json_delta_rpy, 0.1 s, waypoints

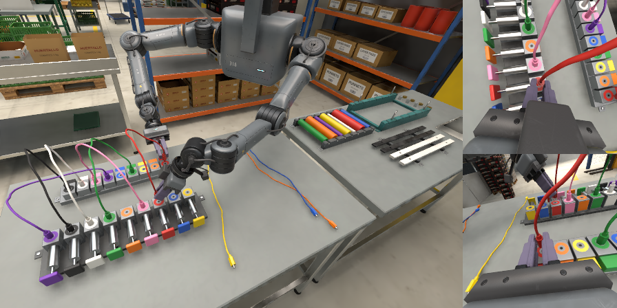R 531 -153 90, 57 75 -34, 80 -60 0, 14. L 701 -26 104, 31 -48 -82, -84 -54 0, 14. Base. Camera 1027 341 678, -70 -29 -65, -43 90 7

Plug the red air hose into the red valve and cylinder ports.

{"right": {"position": {"x": -1.8, "y": -0.9, "z": -14.0}, "rotation": {"roll": -0.1, "pitch": 0.0, "yaw": 0.0}, "grip": 0.00}, "left": {"position": {"x": 0.0, "y": 0.0, "z": -14.0}, "rotation": {"roll": -0.5, "pitch": -0.1, "yaw": 0.0}, "grip": 0.00}, "base": {"forward": -0.1, "left": 0.1, "turn_left": 0.0}}
